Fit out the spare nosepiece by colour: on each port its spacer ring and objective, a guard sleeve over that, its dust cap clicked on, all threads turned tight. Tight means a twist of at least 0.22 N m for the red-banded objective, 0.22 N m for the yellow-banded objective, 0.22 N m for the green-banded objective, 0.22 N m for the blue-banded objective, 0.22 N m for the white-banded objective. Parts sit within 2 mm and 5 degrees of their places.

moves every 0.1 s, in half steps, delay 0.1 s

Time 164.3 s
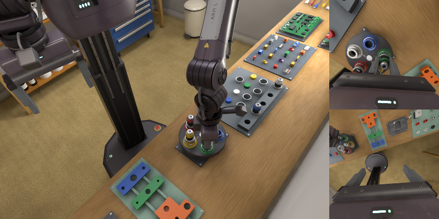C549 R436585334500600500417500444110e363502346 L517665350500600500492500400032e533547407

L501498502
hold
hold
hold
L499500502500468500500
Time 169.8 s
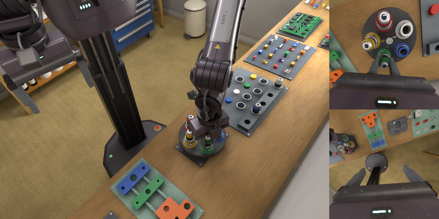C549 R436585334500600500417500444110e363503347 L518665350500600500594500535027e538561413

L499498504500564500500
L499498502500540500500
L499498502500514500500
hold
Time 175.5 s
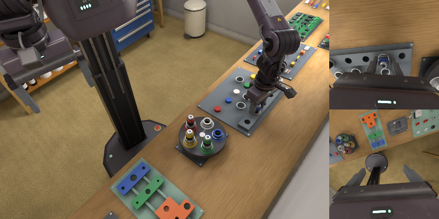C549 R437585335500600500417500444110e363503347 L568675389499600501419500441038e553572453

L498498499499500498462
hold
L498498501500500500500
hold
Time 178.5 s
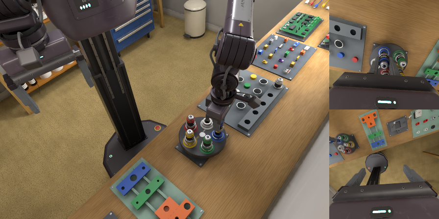C549 R437585335500600500417500444110e363503347 L528658361500600501445500417026e547567429

hold
L499500504
hold
hold
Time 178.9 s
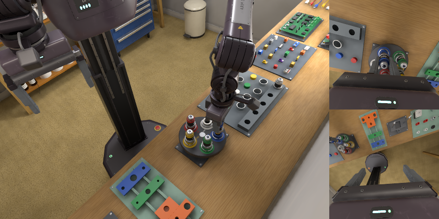C549 R436585334500600500417500444110e363503347 L528659361500600500445500417026e546568429

hold
hold
hold
L501498502
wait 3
L498500501
L497504503
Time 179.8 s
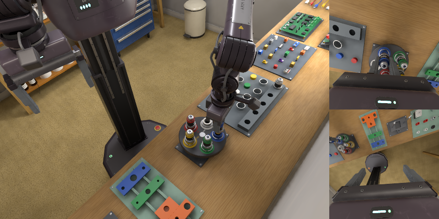C549 R437585334500600500417500444110e363503347 L528659361500600500445500417026e547568429

L497506503
L499508504
L499510502
L499510502
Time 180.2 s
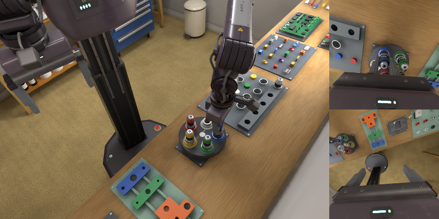C549 R437585334500600500417500444110e363503347 L528661362500600500445500417026e546569429

L499508502
L499508502
L499508502
L499506504
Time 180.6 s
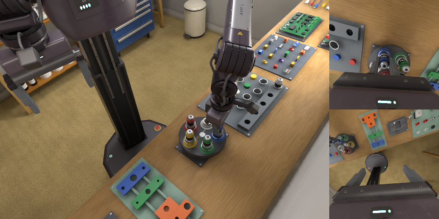C549 R437585334500600500417500444110e363503347 L528664361500600500445500417026e546570428

hold
hold
L499500504500532500500
L499500504500566500500e499484489
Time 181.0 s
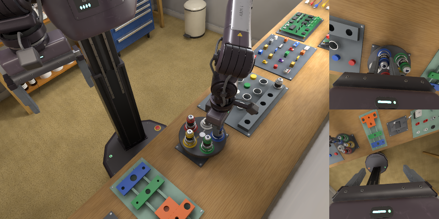C549 R437585334500600500417500444110e363503347 L528664362500600500442500419026e546570429

L499500502500588500500
L499500502500602500500
L499502502500606500500e498476485
L499502502500606500500
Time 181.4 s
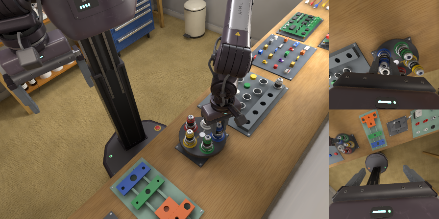C549 R436585335500600500417500444110e363503347 L528664362500600500403500476026e546566427

L499502502500606500500
L498502501500606500500
L498502501500606500500e494476484
L498500501500608500500
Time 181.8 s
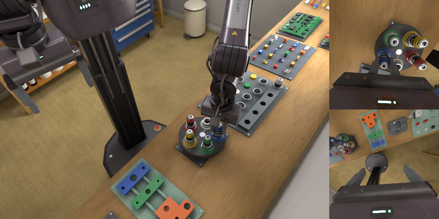C549 R436585335500600500417500444110e363503347 L528664361500600500416500554026e546561425

L498500501500608500500
L498500501500606500500
L498500501500606500500e490474483
L498500501500608500500
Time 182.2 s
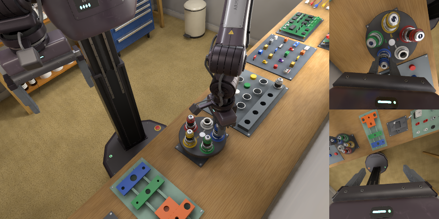C549 R437585335500600500417500444110e363503347 L528664361500600500483500599026e545556423

L498500501500608500500
L497500503500606500500
L497500503500606500500e494492490
L497500503500606500500e499502496
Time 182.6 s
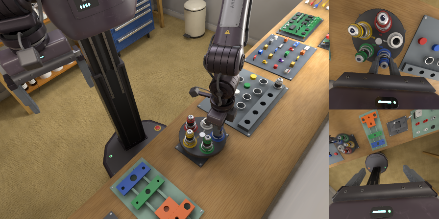C549 R437585334500600500417500444110e363503347 L528664361500600500561500579026e543550420

L497500503500606500500e499504496
L497500503500608500500e497504495
L497500503500608500500e497504495
L497500503500608500500e499504496
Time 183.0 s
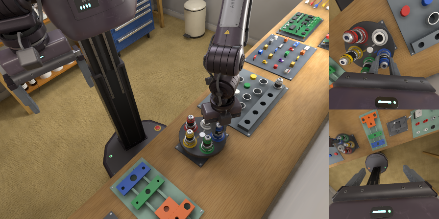C549 R437585334500600500417500444110e363503347 L528664361500600500600500509026e543549420

L497500503500606500500e499504496
L497500503500606500500e497504495
L497500503500606500500e497504495
L497500503500606500500e497504495
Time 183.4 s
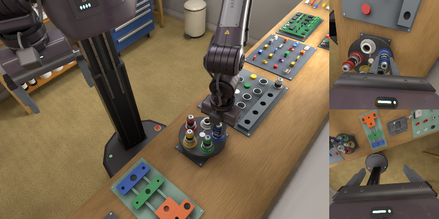C549 R437585334500600500417500444110e363503347 L528664361500600500574500433026e543549419

L497500503500606500500e497504495
L497502503500602500510
L497502503500574500500
L497502503500540500500
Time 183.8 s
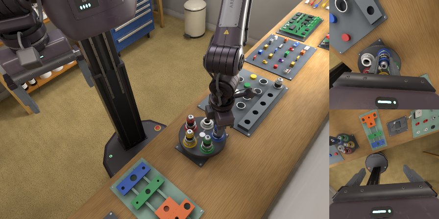C549 R437585335500600500417500444110e363503347 L528664361500600500507500400026e543548419

L499500502500516500500
hold
hold
hold
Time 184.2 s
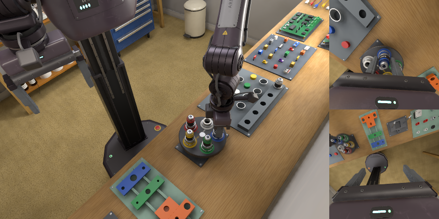C549 R436585334500600500417500444110e363503347 L528665361500600500495500400036e542547418

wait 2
L499498502500468500500
L499500502500434500500
L499500502500414500500
L499498504500400500500
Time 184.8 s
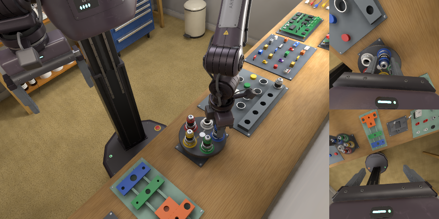C549 R436585334500600500417500444110e363503347 L528665361500600500520500402036e543549419

L499498502498394499500
L501500502498394499500
L499500502500394500500
L499498502502392501500
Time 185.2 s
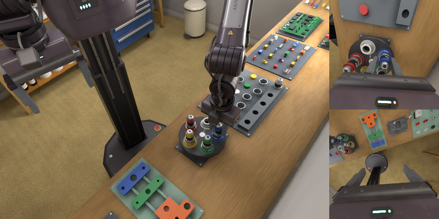C549 R437585334500600500417500444110e363503347 L528665361500600499584500445036e545556423

L499498502500392500500
L499498502501394498500
L499500504500394500500e499520504
L499500502498394499500
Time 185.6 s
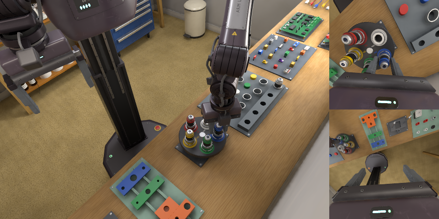C549 R437585334500600500417500444110e363503347 L528665361500600500597500524036e546562425

L499498502500394500500
L498498501500394500500
L499498504500394500500
L499498504500394500500
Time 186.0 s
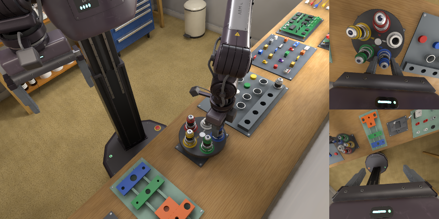C549 R437585335500600500417500444110e363503347 L528665361500600500548500588036e546567427

L499500502500392500500
L499500502500394500500e495512496
L499498502500394500500e497498495
L498498501500394500500e497498495
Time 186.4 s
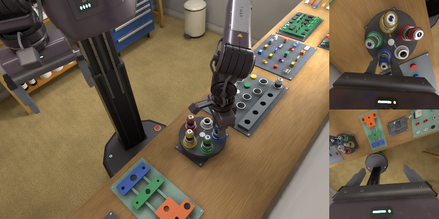C549 R437585335500600500417500444110e363503347 L528665362500600500468500595036e546571429

L498498501500394500500e496498491
L499498502500394500500e497502495
L499498502500392500500e497500495
L499500504500392500500e497500495
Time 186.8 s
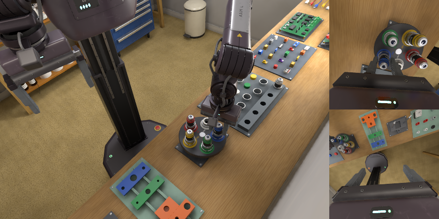C549 R436585334500600500417500444110e363503347 L528665361500600500409500541036e546571428

L499498502500394500500e497500495
L499498502500394500500
L499498502500394500500e496514501
L499500504500398500463
